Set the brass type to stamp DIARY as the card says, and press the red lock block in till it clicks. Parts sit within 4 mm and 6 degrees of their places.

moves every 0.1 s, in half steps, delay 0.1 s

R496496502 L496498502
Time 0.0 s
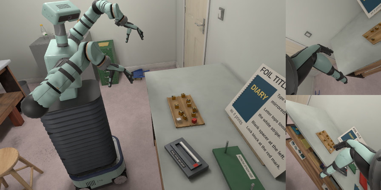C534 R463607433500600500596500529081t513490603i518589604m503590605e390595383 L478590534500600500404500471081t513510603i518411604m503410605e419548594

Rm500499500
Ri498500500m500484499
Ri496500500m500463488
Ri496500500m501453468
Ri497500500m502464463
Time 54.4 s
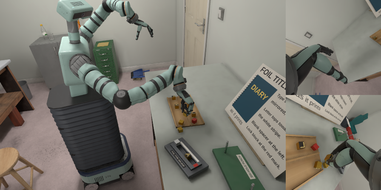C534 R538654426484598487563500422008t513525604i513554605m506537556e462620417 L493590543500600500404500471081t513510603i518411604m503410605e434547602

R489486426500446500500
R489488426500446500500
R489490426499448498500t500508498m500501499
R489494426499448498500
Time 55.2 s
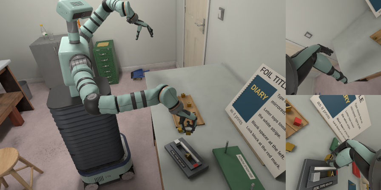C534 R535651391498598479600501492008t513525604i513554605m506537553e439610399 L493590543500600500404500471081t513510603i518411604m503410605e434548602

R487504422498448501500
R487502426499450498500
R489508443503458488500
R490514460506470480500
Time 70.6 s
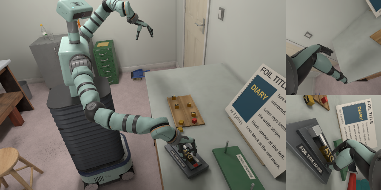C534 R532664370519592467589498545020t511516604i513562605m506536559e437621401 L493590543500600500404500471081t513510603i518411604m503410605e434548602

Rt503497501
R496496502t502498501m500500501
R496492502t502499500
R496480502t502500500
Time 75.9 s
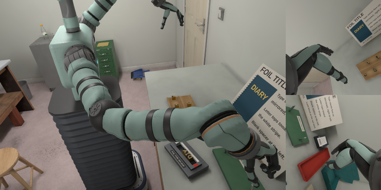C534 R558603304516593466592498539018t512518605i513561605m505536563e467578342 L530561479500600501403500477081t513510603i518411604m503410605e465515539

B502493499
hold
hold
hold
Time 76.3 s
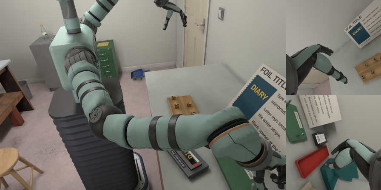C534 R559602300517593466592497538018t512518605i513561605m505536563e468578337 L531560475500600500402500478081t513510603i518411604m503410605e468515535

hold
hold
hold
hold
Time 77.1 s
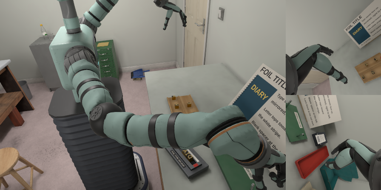C534 R559602300517593466592497538018t512518605i513561605m505536563e469578338 L531560475500600500402500478081t513510603i518411604m503410605e468515534

R474528556495498498500t500502500i500498500m500501500
R463540576492496498500t500503500i500498500
R458544588491496496500t501506499i501495499m500500498
R458544593491498496500t500499500i500500501m500499500
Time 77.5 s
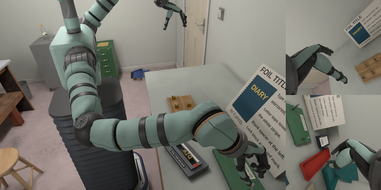C534 R554609312518590461592498539014t513521604i513558605m505537562e456583333 L532561475500600500402500478081t513510603i518411604m503410605e468515534

R459546594492498498500i500501500e451538498
R461548593492496498500m500500501
R461550593491496496500
R460548592491498496500
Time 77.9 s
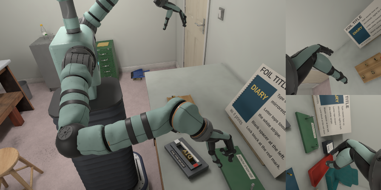C534 R546620332522586454591499541013t513521604i513558605m505536562e444591332 L531561475500600500402500478081t513510603i518411604m503410605e468515534

R460546592491498496500
R460546592491496496500e485556522
R460548592492496498500
R460548592491498496500
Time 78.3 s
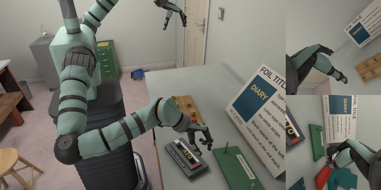C534 R537631351525582448590499543014t513520604i513558605m505536562e439601336 L532561475500600500402500478081t513510603i518411604m503410605e468515534

R460546592491498496500
R461546591491498496500
R460548589491496496500
R460546589491496496500
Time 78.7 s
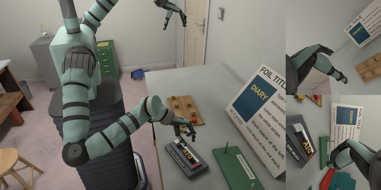C534 R529642372529577442590499544014t513520604i513558605m505536562e437616344 L532561475500600500402500478081t513510603i518411604m503410605e468515534

R462546583491498496500
R468546573492498498500
R477546549495498498500
R488540523
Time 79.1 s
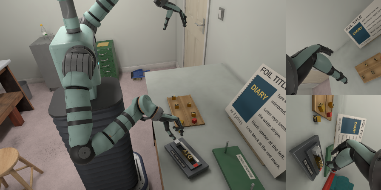C534 R522653389532571438589500546014t513520604i513558605m505536562e434629356 L531561475500600500402500478081t513510603i518411604m503410605e468515534

R495522507
hold
hold
hold
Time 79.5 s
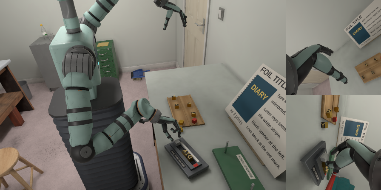C534 R521659392532571437589500546014t513520604i513558605m505536562e433631359 L532561475500600500402500478081t513510603i518411604m503410605e469515534

R499506498
R500516496499502498500
R500520496
R499518498t500503500i499499500
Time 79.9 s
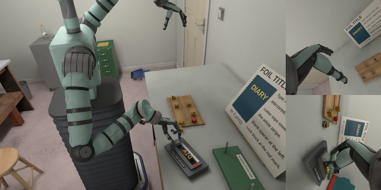C534 R521661392532570437589500546014t513520604i513558605m505536562e432631359 L532561475500600500402500478081t513510603i518411604m503410605e469515534

R498512501t500505500i499497500
Rt500505500
Rt500504500i500496500
Rt500503500i500496500
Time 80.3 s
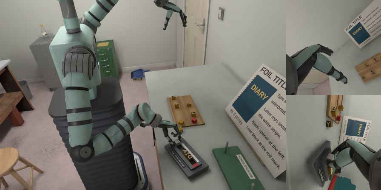C534 R521664391532570437589500545010t513524604i512556605m505536562e432631359 L532561475500600500402500478081t513510603i518411604m503410605e469515534

Rt500502499i500498499
R498498501t500506498i501494498m500500499
R498496501t501510497i502491497m500500497
R498480501e506496494
R498464501501500502500t501508498i501492498m500500497e509494492
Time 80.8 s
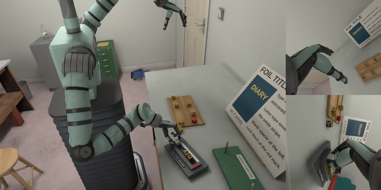C534 R521664391532570437589500545008t513525604i513555605m505536561e432631359 L532561475500600500402500478081t513510603i518411604m503410605e469515534

R498444501507500505500m500500497e509494492
R499434498518500508500i501493498e513492490
R502452495531500515500m500500497e512488484
R504478491540500521500e512482480
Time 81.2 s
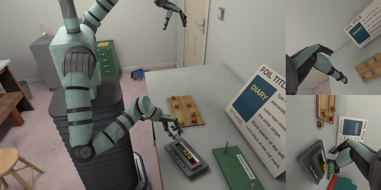C534 R521654391530576442589500545008t513525604i513555605m505537557e434629357 L532561475500600500402500478081t513510603i518411604m503410605e469515534

R504488491543502524500e510474474
R502490492545502523500m500500498e509472472
R502492492547500522500e507470471
R502492492548500524500e508472473
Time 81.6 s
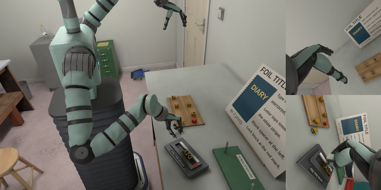C534 R522651390515594470589500545008t513525604i513555605m505537555e436624351 L532561475500600500402500478081t513510603i518411604m503410605e469515534

R504492491546500525500m500501499
R504496491545500523500
R504498491545502523500
R502500492547502522500
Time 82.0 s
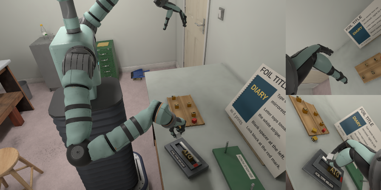C534 R522651389497600505589500545008t513525604i513555605m505537553e438618346 L532561475500600500402500478081t513510603i518411604m503410605e468515534

R502502492547500522500e511502503
R502502492545500523500
R503502494545500523500
R503506494543500524500
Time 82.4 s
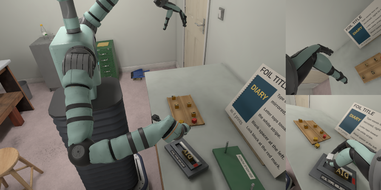C534 R523651388480590539590500544008t513525604i513555605m505538553e440617345 L532561475500600500402500478081t513510603i518411604m503410605e468515534

R504516495530502529500
R503526496513502532500
R500528500501502527500
R499522503496502521500
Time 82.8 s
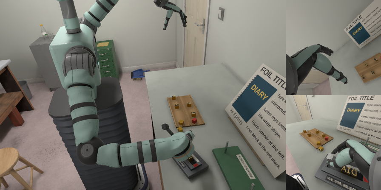C534 R524655387463572559589509544008t513525604i513555605m505538553e447617347 L532561475500600500402500478081t513510603i518411604m503410605e468515534

R498510501495500512500
R498500501497500502500
hold
hold
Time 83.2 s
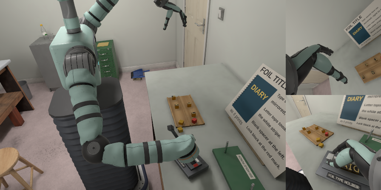C534 R524659387457569558588519543008t513525604i513555605m505538553e450616347 L532561475500600500402500478081t513510603i518411604m503410605e468515534

R497496502498500501500t502508498i500494499m500500499
R497500502497502504500
R497504502496504505500
R498506501i501492498
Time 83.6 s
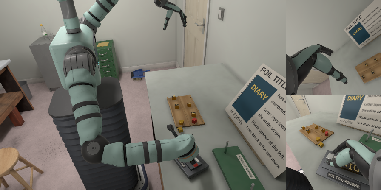C534 R524659387456569557588521543008t514526604i513555605m505538553e450616346 L532561475500600500402500478081t513510603i518411604m503410605e468515534

R498508501498502501500
R497508502
R497508502
R498508501
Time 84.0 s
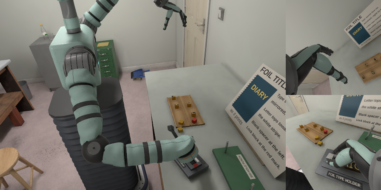C534 R524661387456570557589523541008t514526604i513555605m505538552e450617347 L532561475500600500402500478081t513510603i518411604m503410605e468515534

R499506503
R502502503501500497500
R502500503504500491500
R497502502508500482500
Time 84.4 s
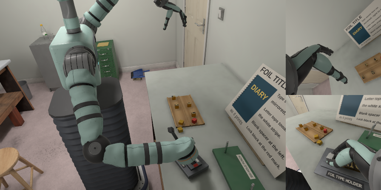C534 R524663387457570557589522541008t514526604i513555605m505538552e451618348 L532561475500600500402500478081t513510603i518411604m503410605e468515534

R491502500511500478500
R489500501510500481500
R490500503507500487500t499508498i501492498
hold
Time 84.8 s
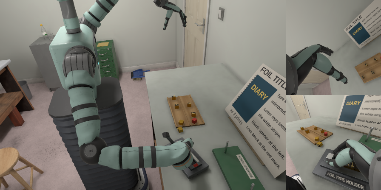C534 R523664387466571562591506542008t514526604i513555605m505537552e446622350 L531561475500600500402500478081t513510603i518411604m503410605e468515534

hold
Rt500506499i501493499
R497498502t500502500i500497500
Rt501500500i500501500
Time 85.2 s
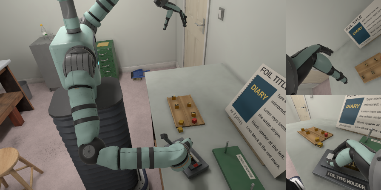C534 R523664387468571563591504542008t513526604i513555605m505537552e445623351 L532561475500600500402500478081t513510603i518411604m503410605e468515534

Rt501499500
Rt501498500i500502500
Rt500498500i500503500
Rt500497500i500504500
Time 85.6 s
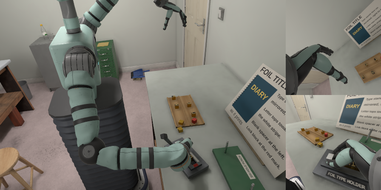C534 R523664387468571563591503542010t513524605i513556605m505537552e445623351 L531561475500600500402500478081t513510603i518411604m503410605e468515534

Ri500505500
Ri499505500
hold
Ri499504500
